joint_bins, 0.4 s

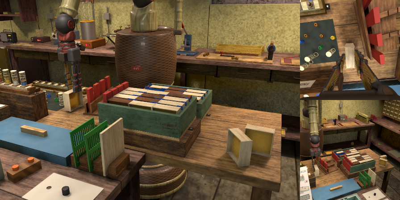R joints 19 31 35 87 1 27 -6, 569 -181 843, 0 0 -100, 22 97 0, 31. Torso joints 297. Base. Camera 1604 481 1211, -90 -26 -35, -27 96 -2

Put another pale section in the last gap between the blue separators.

127 100 118 141 128 152 127 55 128 128 128 128
